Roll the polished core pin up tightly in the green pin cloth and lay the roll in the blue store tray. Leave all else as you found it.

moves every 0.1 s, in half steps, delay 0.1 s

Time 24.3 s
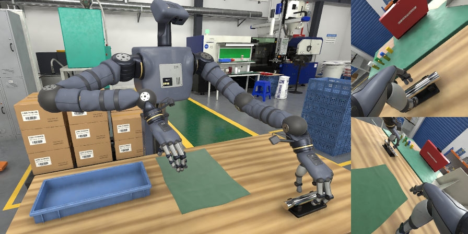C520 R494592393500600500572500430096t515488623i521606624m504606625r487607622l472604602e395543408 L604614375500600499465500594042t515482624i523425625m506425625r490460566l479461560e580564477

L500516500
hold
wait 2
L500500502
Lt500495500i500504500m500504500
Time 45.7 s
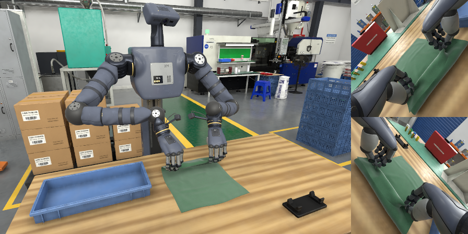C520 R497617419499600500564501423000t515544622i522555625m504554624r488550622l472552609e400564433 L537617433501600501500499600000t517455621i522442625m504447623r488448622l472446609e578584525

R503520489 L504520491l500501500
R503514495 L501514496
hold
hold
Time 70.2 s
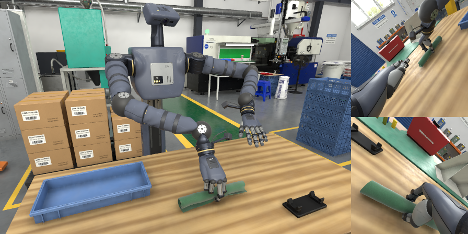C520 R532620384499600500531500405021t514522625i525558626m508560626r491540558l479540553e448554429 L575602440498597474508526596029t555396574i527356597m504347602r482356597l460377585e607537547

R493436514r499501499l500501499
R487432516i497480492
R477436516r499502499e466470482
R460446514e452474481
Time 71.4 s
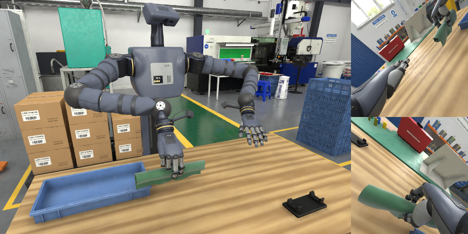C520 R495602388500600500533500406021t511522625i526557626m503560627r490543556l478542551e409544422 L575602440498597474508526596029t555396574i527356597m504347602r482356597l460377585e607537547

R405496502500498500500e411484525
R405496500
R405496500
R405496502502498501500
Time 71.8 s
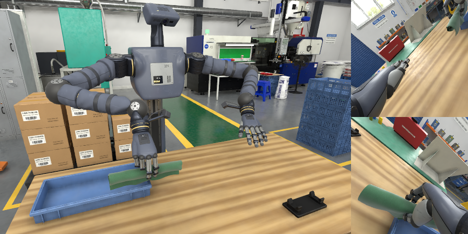C520 R474602388501600499534499406021t511522625i526557626m503560627r490543556l478542551e389541428 L574602440498597474508526596029t555396574i527356597m504347602r482356597l460377585e607537547

R405496502
R405496500500498500500
R405498500
R407496499
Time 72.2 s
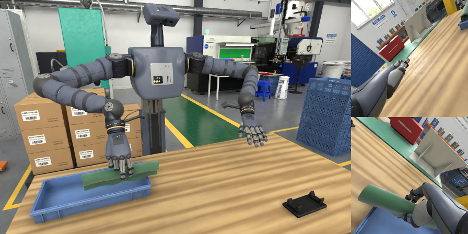C520 R453602387501600500535500406021t511522625i526557626m503560627r490543556l478542551e372537437 L575602440498597474508526596029t555396574i527356597m504347602r482356597l460377585e607537547

R409496501502498501500
R416496501
R430496501
R451496500500500500500
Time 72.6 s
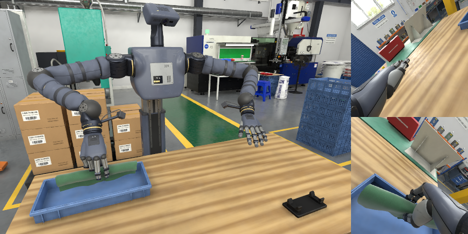C520 R434602387500600501536500407021t511522625i526557626m503560627r490543556l478542551e359533449 L574602440498597474508526596029t555396574i527356597m504347602r482356597l460377585e607537547

R471496501
hold
hold
hold
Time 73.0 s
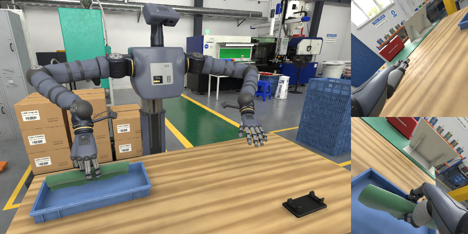C520 R429602387501600501536500407021t511522625i526557626m503560627r490543556l478542551e355531453 L574602440498597474508526596029t555396574i527356597m504347602r482356597l460377585e607537547

hold
hold
hold
R500494502
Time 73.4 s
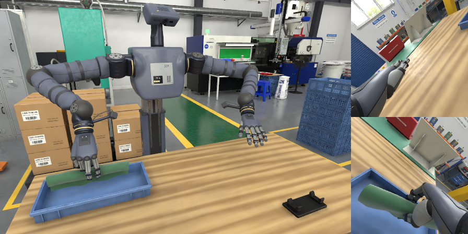C520 R429602387500600501536500407021t511522625i526557626m503560627r490543556l478542551e355531453 L574602440498597474508526596029t555396574i527356597m504347602r482356597l460377585e607537547

hold
hold
hold
R506512499498508500500
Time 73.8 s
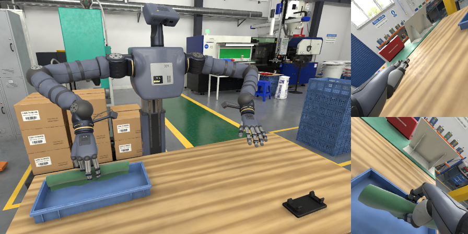C520 R429602387500600501536500407021t511522625i526557626m503560627r490543556l478542551e355531453 L574602440498597474508526596029t555396574i527356597m504347602r482356597l460377585e607537547

R513532495498514500500e519510477
R515544496500516500500
R510540499498514500500
R502538510
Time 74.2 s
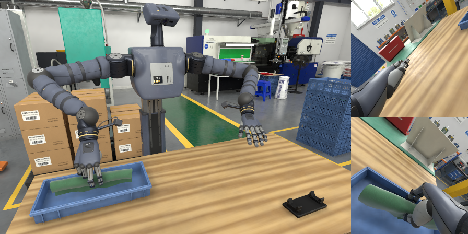C520 R431610386500600500527500404021t511522625i526557626m503560627r490543556l478542551e358533449 L575602440498597474508526596029t555396574i527356597m504347602r482356597l460377585e607537547

R498530515500502500500
R494526516
R495524514
R498520509
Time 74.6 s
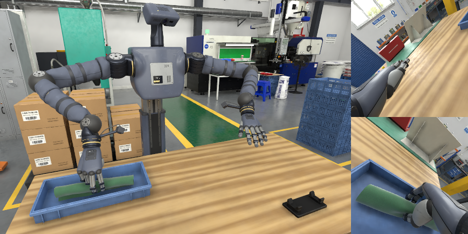C520 R431618389500600500525500403021t511522625i526557626m503560627r490543556l478542551e360536449 L574602441498597474508526596029t555396574i527356597m504347602r482356597l460377585e607537547

R500516506
hold
hold
R500502502
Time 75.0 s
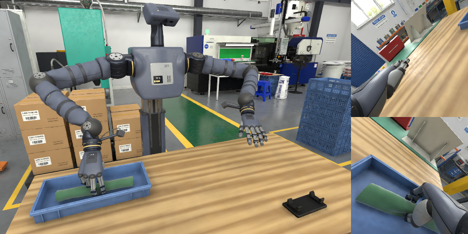C520 R430621390501600500525500403021t511522625i526557626m503560627r490543556l478542551e360537449 L574602441498597474508526596029t555396574i527356597m504347602r482356597l460377585e607537547

Rt506531491i495489496m502487493r500500501l500500501
R500502502t505510498i498508500m503506498r500499504l501498503
Rt504491500i498523500m501520499r500498508l501497505
Rt503486500i500521499m501520499r500499505l501498506
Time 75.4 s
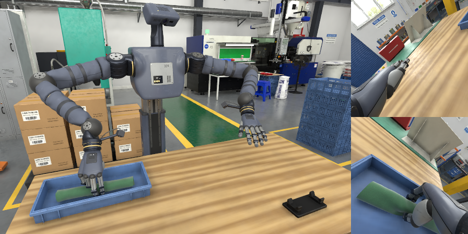C520 R430621390501600500525499403024t513524624i524562626m505564626r490542559l479540553e360537449 L574602441498597474508526596029t555396574i527356597m504347602r482356597l460377585e607537547

Rt502482500i500522498m501519499
Rt500492499i500511498m501508499r500500502l500500503
Rt500498500i500503500
Rr500500502
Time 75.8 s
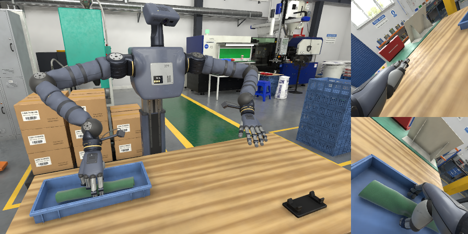C520 R430621390500600500525500403062t515508624i524586625m506585625r490541564l479539559e360537449 L575602441498597474508526596029t555396574i527356597m504347602r482356597l460377585e607537547

Rt500501500r500500502
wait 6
R500498500
R500482500
R500462500500502500500
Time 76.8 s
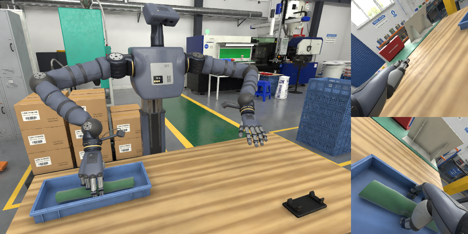C520 R430621390500600500525500403060t515509624i524585625m506585625r490541566l479539560e360537449 L575602441498597474508526596029t555396574i527356597m504347602r482356597l460377585e607537547

R499448502
R499442504
R498440509500500502500
R495438514
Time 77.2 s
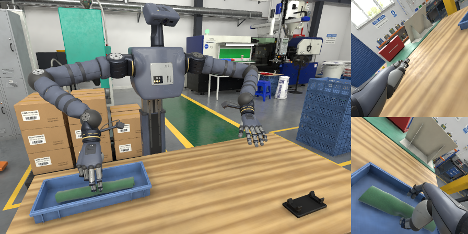C520 R430611390500600500524500403060t515509624i524585625m506585625r490541566l479539560e358534451 L575602441498597474508526596029t555396574i527356597m504347602r482356597l460377585e607537547

R492432525
R488430534
R489440530
R493456520
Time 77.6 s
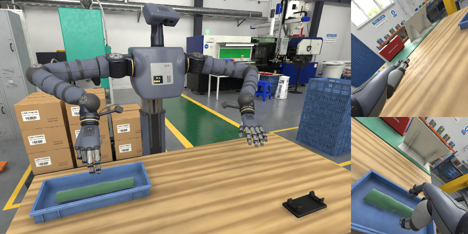C520 R429596395500600500524500403060t515509624i524585625m506585625r490541566l479539560e353528456 L575602441498597474508526596029t555396574i527356597m504347602r482356597l460377585e607537547

R497476511
hold
hold
hold
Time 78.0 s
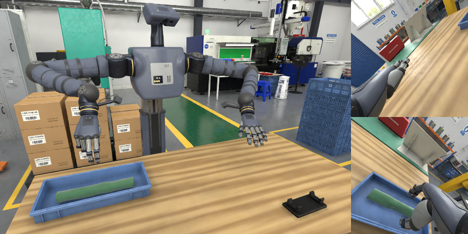C520 R428590398500600500524500403060t515509624i524585625m506585625r490541566l479539560e351526459 L575602441498597474508526596029t555396574i527356597m504347602r482356597l460377585e607537547

hold
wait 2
R500502498
hold
hold
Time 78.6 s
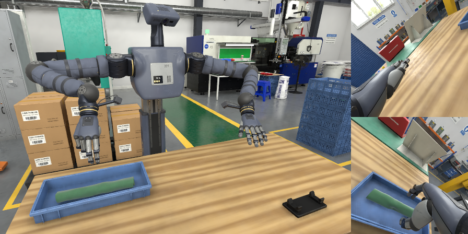C520 R428591398500600500524500403060t515509624i524585625m506585625r490541566l479539560e351527459 L575602441498597474508526596029t555396574i527356597m504347602r482356597l460377585e607537547

hold
hold
hold
hold
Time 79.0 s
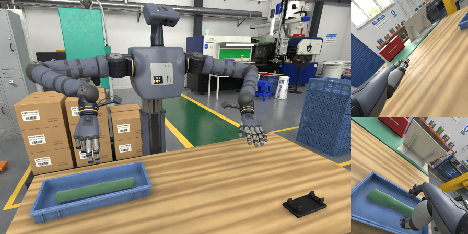C520 R428591398500600500524500403060t515509624i524585625m506585625r490541566l479539560e351527459 L575602441498597474508526596029t555396574i527356597m504347602r482356597l460377585e607537547

hold
hold
hold
hold
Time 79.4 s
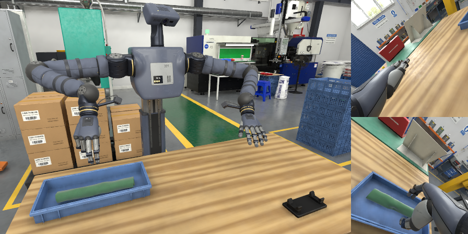C520 R428591398500600500524500403060t515509624i524585625m506585625r490541566l479539560e351527459 L574602441498597474508526596029t555396574i527356597m504347602r482356597l460377585e607537547

done
